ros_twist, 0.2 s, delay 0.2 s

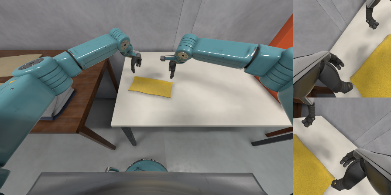R 637 -147 100, -6 1 -100, 99 -12 -6, 57, tips 15 11 125, 21 83 126, 4 83 126. L 684 66 100, -6 2 -100, -93 36 6, 56, tips 15 -11 124, 21 -82 125, 4 -82 125. Base. Head 0 54. Camera 174 0 492, 58 0 -81, 0 -100 0

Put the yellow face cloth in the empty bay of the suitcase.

right_twist: {linear: {x: -0.003, y: 0.000, z: -0.010}, angular: {x: -0.02, y: -0.03, z: 0.46}}
right_gripper: {position: 0.057}
right_thumb: {thumb_x: 0.000, thumb_y: 0.000, thumb_z: 0.000}
right_index: {index_x: 0.000, index_y: 0.000, index_z: 0.000}
right_middle: {middle_x: 0.000, middle_y: 0.000, middle_z: 0.000}
left_twist: {linear: {x: -0.028, y: 0.009, z: -0.013}, angular: {x: -0.04, y: -0.01, z: -0.46}}
left_gripper: {position: 0.057}
left_thumb: {thumb_x: 0.000, thumb_y: 0.000, thumb_z: 0.000}
left_index: {index_x: 0.000, index_y: 0.000, index_z: 0.000}
left_middle: {middle_x: 0.000, middle_y: 0.000, middle_z: 0.000}
cmd_vel: {linear: {x: 0.000, y: 0.000}, angular: {z: 0.00}}
head: {pan: 0.00, tilt: 0.00}
